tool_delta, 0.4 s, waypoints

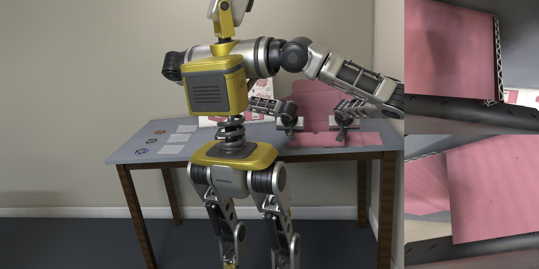R 508 547 1224, 24 71 66, -94 0 34, 2. L 309 546 1296, 18 74 65, -93 -8 35, 21. Base. Camera 571, -6 35 94, 98 17 0

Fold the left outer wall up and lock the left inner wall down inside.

R502498503501499501498 L513505517498493502495 B500500500
